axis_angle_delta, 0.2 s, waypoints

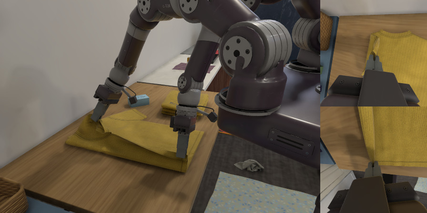R 272 144 55, -16 31 -94, 40 -85 -35, 5. L 594 257 108, 25 47 -84, 40 -84 -36, 5. Base. Camera -156 643 504, 67 -63 -40, -69 -73 0

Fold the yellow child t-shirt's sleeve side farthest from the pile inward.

right position: 0.3 -0.7 -0.7; rotation: 0.94 0.34 -0.02 2.7; gripper: 0.6
left position: 1.0 -2.0 -1.7; rotation: 0.92 0.39 0.03 2.7; gripper: 0.7
base: 0.0 0.0 0.0
